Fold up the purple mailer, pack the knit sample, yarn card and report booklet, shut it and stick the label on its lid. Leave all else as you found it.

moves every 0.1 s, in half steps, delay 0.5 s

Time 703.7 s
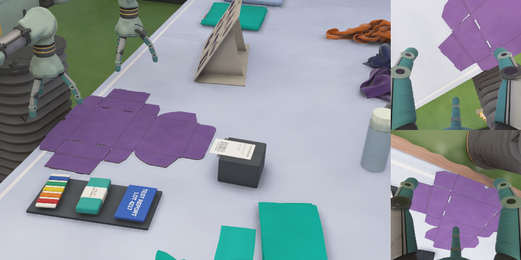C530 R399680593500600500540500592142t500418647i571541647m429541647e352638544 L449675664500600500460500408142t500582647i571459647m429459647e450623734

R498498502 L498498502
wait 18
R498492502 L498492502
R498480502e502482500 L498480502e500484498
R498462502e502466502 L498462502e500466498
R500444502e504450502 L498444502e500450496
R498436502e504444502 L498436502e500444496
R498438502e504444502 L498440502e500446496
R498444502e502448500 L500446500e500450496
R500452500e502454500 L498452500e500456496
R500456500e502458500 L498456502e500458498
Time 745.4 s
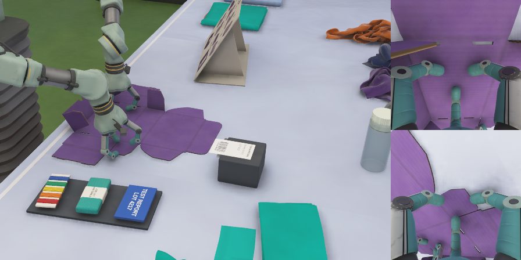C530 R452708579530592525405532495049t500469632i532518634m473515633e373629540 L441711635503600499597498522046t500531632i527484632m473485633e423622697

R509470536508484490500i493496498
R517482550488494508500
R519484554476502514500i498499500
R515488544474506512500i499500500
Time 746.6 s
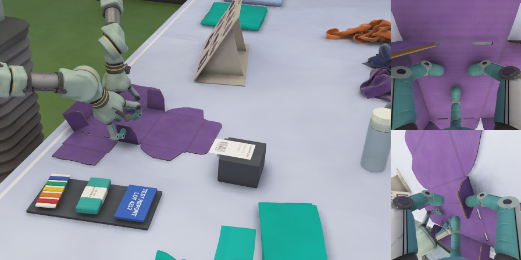C530 R454696592539580545415550483044t500469632i524514632m473515633e370630537 L441711636503600499597498522047t500531632i527484632m473484633e423622697

R517524548482504506500
R515528542488504504500
R511530534492502504500
R508532530 Lm490498504
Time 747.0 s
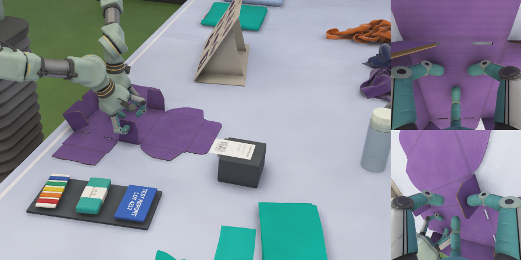C530 R457697598537586534413545481046t500469632i526516633m473515633e377624544 L441711635503600499597498523047t500531632i527484632m473484633e423622697

R508530524
R506528518
R504520510
R500508502i499501500 Lm491499504
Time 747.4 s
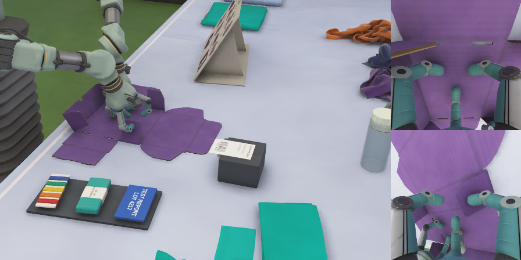C530 R459702605535590525411541479046t500469632i528515633m473515633e383624554 L441711635502600499597498523047t500531632i527484632m473484633e423622697

R494482488
R490458472
R487436458i500501501
R485432456
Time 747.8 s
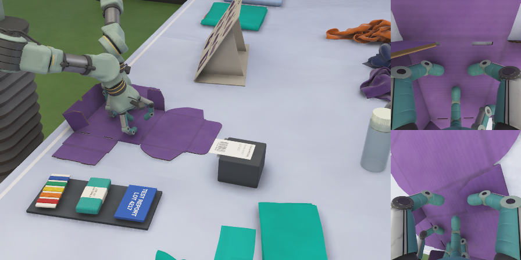C530 R460707609535590525411540479046t500469632i527515632m473515633e385627558 L441711636502600499597498523047t500531632i527484632m473484633e423622697

R485440458
R487450458
R487460460i500499500 Li511493508
R485462458
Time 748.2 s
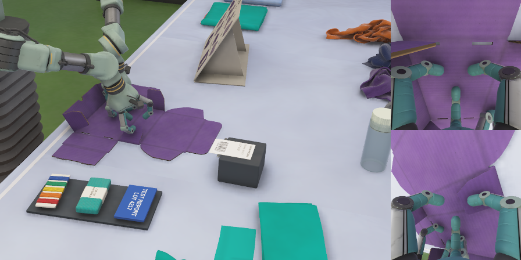C530 R459701605535590524411540479046t500469632i526516632m473515633e383623554 L441711636502600499597498523047t500531632i527484632m472484633e423622697

R467472453496502508500 Lm492499504
R443484447492502518500
R419506439490502526500
R403522430490502528500
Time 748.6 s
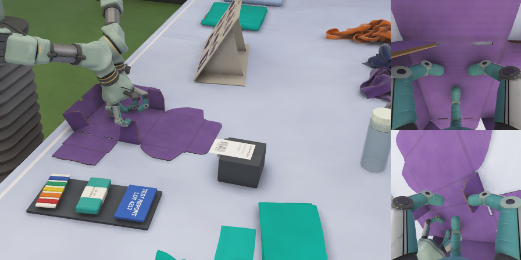C530 R457691597535590525411540479046t500469632i527516633m473515633e379617547 L441711635502600499597498523047t500531632i527484632m472484633e423622697

R397536426488502526500e457484457 Li511494508
R397542424488502524500
R403548430488502524500
R413550439490502524500
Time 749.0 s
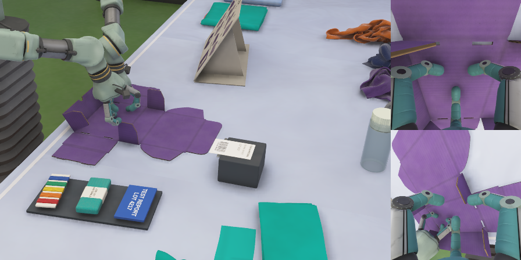C530 R448688588528594521408532478046t500469632i527515633m473515633e374612541 L441711635502600499597498523047t500531632i527484632m472484633e423622697

R433550453490502522500 Lm492499504
R455546467492502518500
R476530484
R492514494 Lm493499504
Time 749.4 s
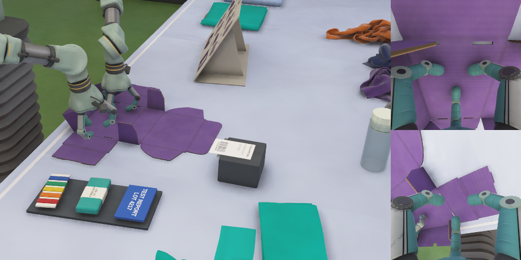C530 R429696574514598514404517478046t500469632i527515633m473515633e365611533 L441711635502600499597498523047t500531632i527484632m473485633e423622697

hold
hold
hold
hold
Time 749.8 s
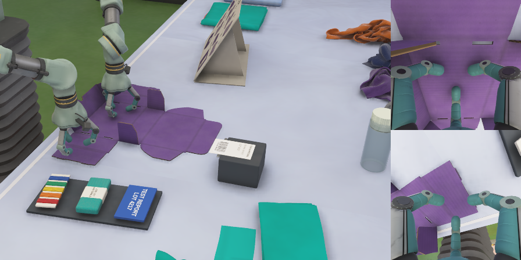C530 R419704567503600509402505478046t500469632i527515633m473515633e363613531 L441711635502600499597498523047t500531632i528484632m473485633e423622697

hold
R500498504
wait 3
R502520502 Lm493498504
R502538500
R502544500 Li510493508
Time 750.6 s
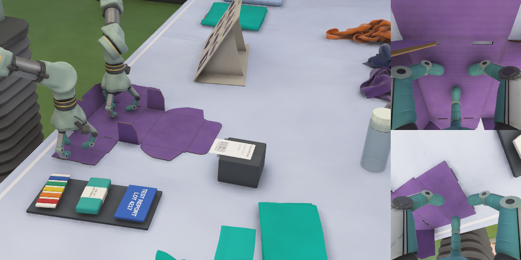C530 R419704567503600509402505479046t500469632i527515633m473515633e363613531 L441711635502600499597498523047t500531632i528484632m473485633e423622697

R502530502
R502514504
R502504508
R502502510
R502502514
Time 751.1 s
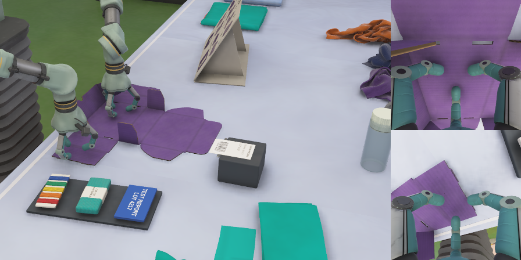C530 R419709567503600509402505479046t500469632i527515633m473515633e364616531 L441711635502600499597498523047t500531632i528484632m473485633e423622697

R504502514 Li509493508
R504500514502498500500i500501500 Li509493508
R502496510516498496500 Li509493508
R500492506530498492500 Li509493509
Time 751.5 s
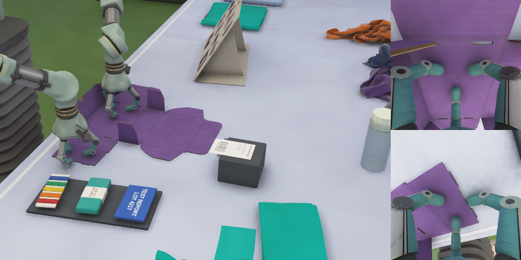C530 R419711568503600508402505479045t500469632i527515632m473515632e365618532 L441711635503600499597498523047t500531632i528484632m473484633e423622697

R498490500540500489500i497498500
R498488498544500487500i496498500
R498486498546500487500i495497500
R498484498546500485500
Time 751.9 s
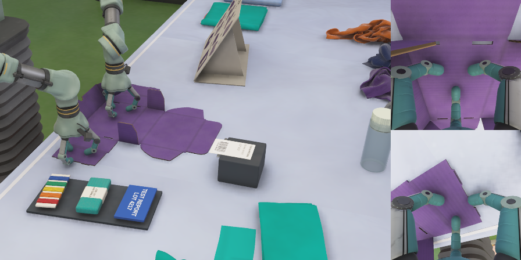C530 R420711569503600509403505478047t500469632i529517633m473515633e365618532 L441711635503600499597498523047t500531632i528484632m473484633e423622697

R498482498546500485500i494497500
R498482500544500487500
R500480502540500489500i493496499
R502476508534500489500
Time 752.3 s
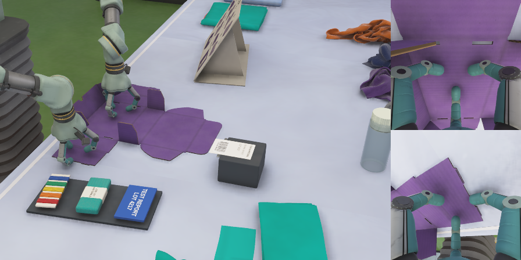C530 R420709569509595531403516480048t500469632i530517633m473515633e355624525 L441711635502600500597498523047t500531632i528484632m473485633e423622697

R504470516522500492500i492496498 Li509493508
R506462524
R507456534i491495497 Li508493508
R509458540
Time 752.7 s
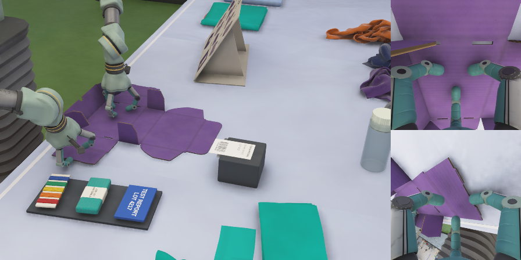C530 R419705568517583554405528486048t500469632i529517634m473515633e346630520 L441711635503600500597498523047t500531632i528484633m473485633e423622697

R511466544
R513476546i496498502
R513496546492500504500i499499503
R511514546480500508500i502501504
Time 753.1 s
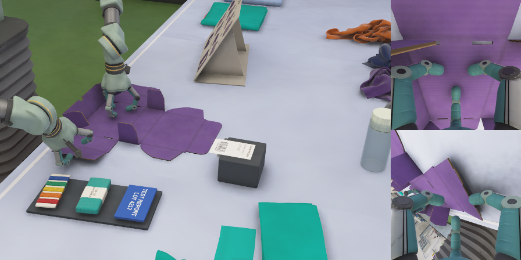C530 R420700569520575563406533490047t500469632i528517632m473515633e344631519 L441711635502600500597498523047t500531632i528484632m473485633e423622697

R509532538470498510500i506503506e556472529
R507538532468498511500i511506509 Lm494498504
R510508522478500506500i509504505
R506474520492500502500i506503502
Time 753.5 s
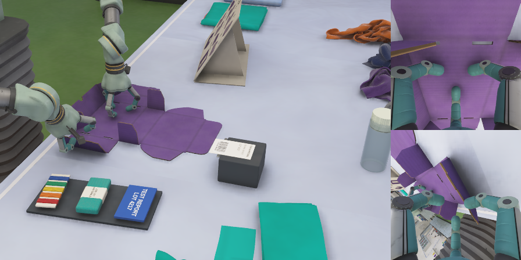C530 R422694575520575563406533490040t500469632i519511628m473515633e346628520 L441711635502600499597498523047t500531632i527484632m473484633e423622697

R506458520504500498500i503501500
R506460522508500498500
R508466522510500496500i498499498
R508468522510500496500i497498497
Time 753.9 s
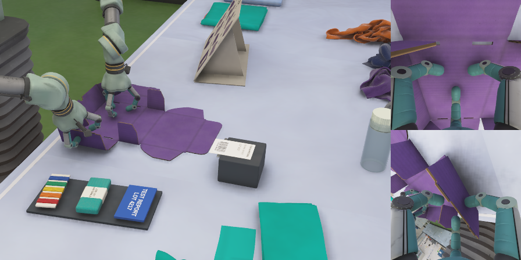C530 R423700581515586549405525484044t500469632i525515634m473515633e355623525 L441711635502600499597498523047t500531632i527484632m473484633e423622697

R508470524512500496500i496498497
R508472528510500498500i495497497
R508474530510500498500i495497497 Lm494499503
R510474530510500496500
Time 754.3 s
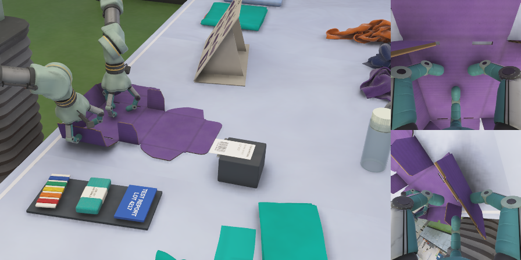C530 R424694584515585550405526485049t500469632i532518636m473515633e355621525 L441711635503600500597498523047t500531632i528484632m473484633e423622697

R509476532510500496500i496498498
R509480534508500498500 Li508493508
R511482536506500498500
R511486534506500498500i498499500
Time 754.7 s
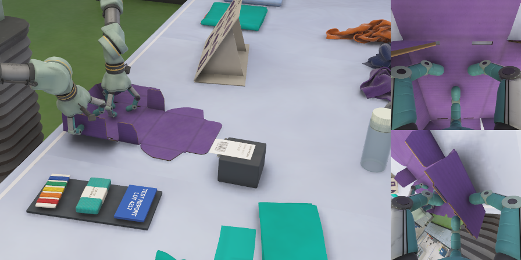C530 R425688588517581556405529487047t500469632i529516633m473515633e355621525 L441711635502600500597498523047t500531632i528484632m473484633e423622697

R511490536
R511494538i499500501
R511496542
R513500542i499500502 Li507494508
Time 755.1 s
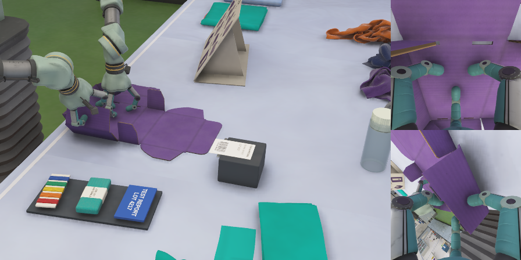C530 R427684594519578560406531488045t500469632i526515631m473515633e357621526 L441711635502600500597498523047t500531632i528484632m473484633e423622697

R513506544i500500502 Lm495499504
R513512546i500501502m502501499
R511512536
Ri501502502
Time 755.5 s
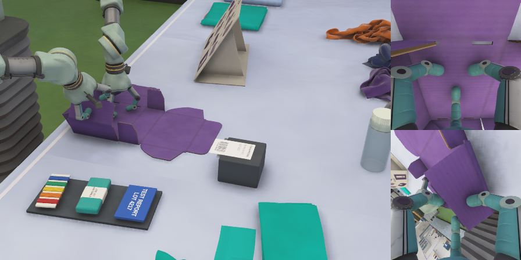C530 R429683600519576562406532489045t500469633i525514631m472515633e360621528 L441711635502600500597498523047t500531632i527484632m473484633e423622697

R496500492i502502503 Lm495499503
R489492468i503502503m504502498
R485486452
R483482444i504503503m504502498e464488471
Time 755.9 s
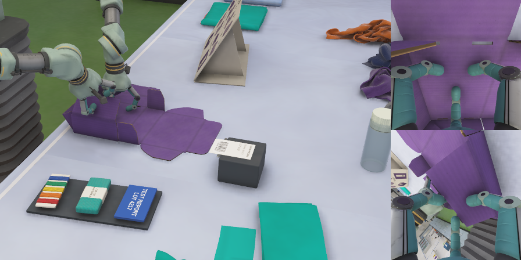C530 R431683607519576561406533489045t500469633i525514631m472515633e365622532 L441711635502600500597498523047t500531632i527484632m473484633e423622697

R479472432
R473464416i501501500
R472464406496500502500i500499499m500499501
R472472406492500504500i499499498m498499501 Lm496499503
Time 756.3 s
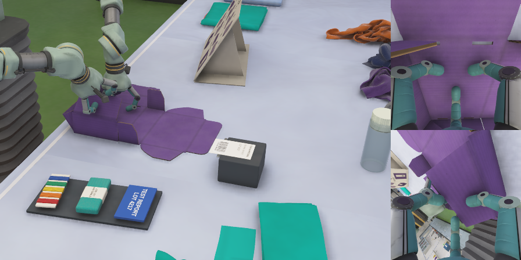C530 R431683606519577561406533489045t500469633i525514632m472515633e362622530 L441711635502600499597498523047t500531632i527484632m473484633e423622697

R481482434i499499499
hold
hold
hold
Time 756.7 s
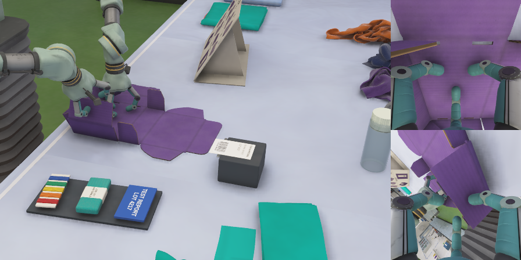C530 R427678593519576562406533489046t500469633i528517634m475517631e353618523 L441711635502600499597498523047t500531632i527484632m473484633e423622697

R528486504482514504500t500502500i496498500m503498500
R558474507466530505500t500503500i496497500m504497500
R594472512454544505500i496497500 Li507493507
R614488514450550503500t500506500i496497500m504497500
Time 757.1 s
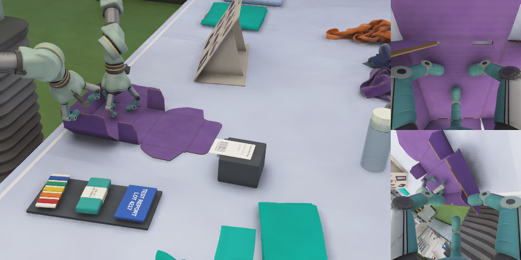C530 R423675582518579559406531488046t500469632i527516633m473516632e349616521 L441711635502600500597498523047t500531632i527484632m473485633e423622697

R622512512450550499500t500501500i499500500m501500500
R620536512452550497500t500506498i492496496m507496497e612466620
R604564510456546493500t500502500i498499500m502499500 Lm496499503
R584582507462540491500t500505498i492496496m507496497
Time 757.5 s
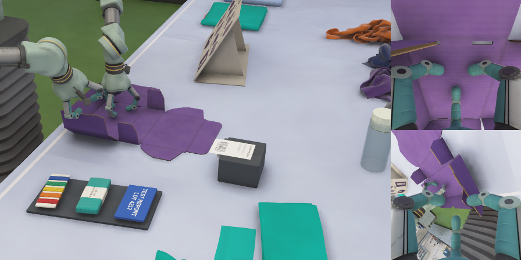C530 R429673582522586547404528495040t500471632i524514633m476514632e356609526 L441711635502600500597498523047t500531632i528484632m473485633e423622697

R554592505472530490500t500510495i486492491m514492491
R530586504480520492500t500501499i498499499m502499499
R512560502490512494500t500497503i506503504m495503504 Li507494508
Rt500494504
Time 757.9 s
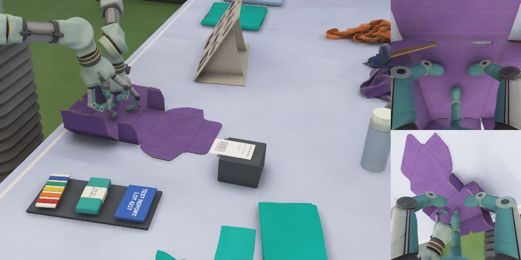C530 R451676583530594512405528516030t500476632i519511631m480512631e376602545 L441711635502600499597498523047t500531632i528484632m473484633e423622697

hold
R498502500
hold
hold
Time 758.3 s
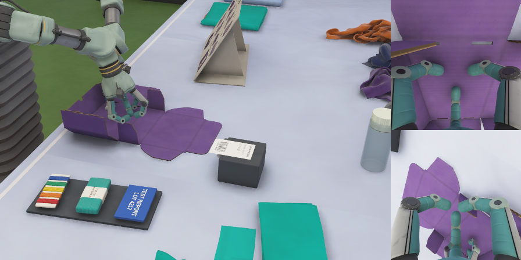C530 R460691583535593491411537527014t500482629i511507627m488507627e384609556 L441711635502600499597498523047t500531632i528484632m473484633e423622697

hold
hold
R500500498
hold
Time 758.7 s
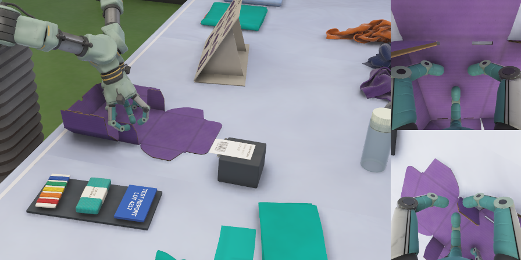C530 R461693583536593489412538528029t500477632i520511633m480511633e384609557 L441711635503600499597498523047t500531632i527484632m473484633e423622697

hold
Lm497499503
Li506494508
hold
R502514504t500506500i496498500m505497500
R506538508
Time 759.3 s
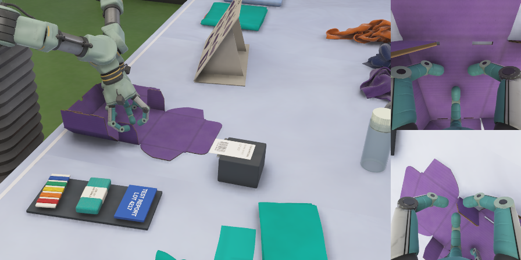C530 R461694583536593489412538528030t500477632i520511633m480512633e384609556 L441711635502600499597498523047t500531632i527484632m473484633e423622697

R508554512i495497500
R510554512t500504500i495497500m505497500
R506538512t500503500
R502522508t500499500i499499499m501499499
R498506504t500504497i493496495m507496495
R492500504t500501500i499499500m501500500
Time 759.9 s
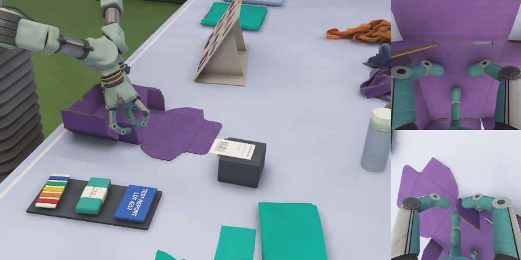C530 R461699584536593489412537528020t500482632i516509633m484509633e386613558 L441711635503600499597498523047t500531632i527484632m473484633e423622697

R486496506t500504498i494497497m506497497
R480492508t500507496i491495494m509495494
R474486512t500500501i502501501m498501501 Lm498500503
R466480513i504503503m496502502
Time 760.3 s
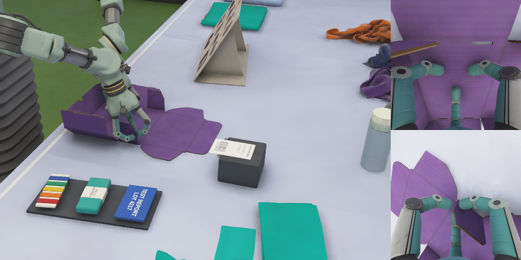C530 R462704586536593489412538528013t500484632i513507632m488507632e387617560 L441711635502600499597498523047t500531632i527484632m473484633e423622697

R460476515m495504503
R458476517t500504499m497502502 Li506495508
R456480517498500500500t500507497
R452486517498500496500t500509495i499500500
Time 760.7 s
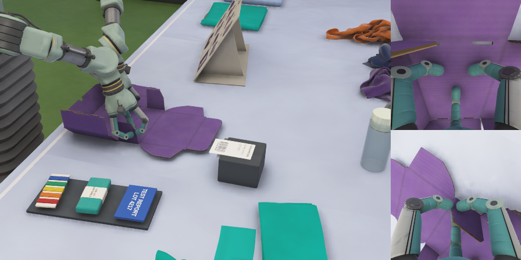C530 R460703587537592489412538528006t500486632i509504630m491504630e386615558 L441711635502600499597498523047t500531632i527484632m473484633e423622697

R452492517496500494500t500511494i499500500m501500500
R452500517498500492500t500512493e492488490
R452508515498500494500t500514493e496490496
R452516513498500494500t500514492e496500494
